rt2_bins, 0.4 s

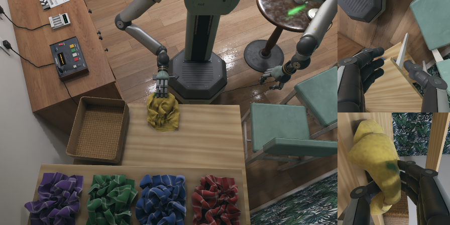R 549 -261 804, 100 1 -10, 10 0 100, 7, tips 0 -12 145, 23 11 146, 0 13 147, -23 10 146. L 516 306 901, -5 -25 -97, 64 73 -23, 36, tips 0 28 145, 23 -26 146, 0 -26 147, -23 -26 146. Base. Camera 1139 -176 2008, -38 -3 -93, -3 100 -3

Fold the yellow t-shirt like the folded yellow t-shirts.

0 134 128 148 128 132 128 255 128 130 127 128 127 128 128 127 128 128 127 128 128 128 128 128 128 128 182 128 128 128 128 128 128 128 128 128 128 128 128 128 128 128
